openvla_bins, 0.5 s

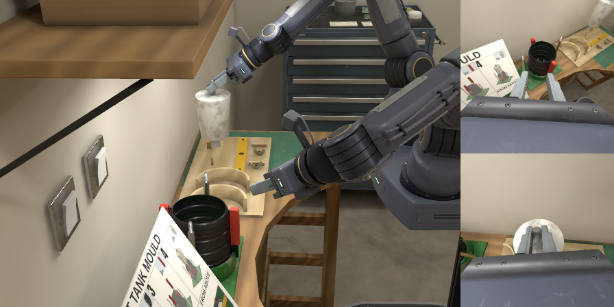R -53 -187 1607, -79 56 24, -5 -46 89, 15. L 63 57 1058, -56 26 79, 71 -35 62, 34. Base. Camera 1662, -3 -89 -45

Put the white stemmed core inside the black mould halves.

129 129 73 127 118 125 0 128 128 128 128 128 128 79 128 128 128
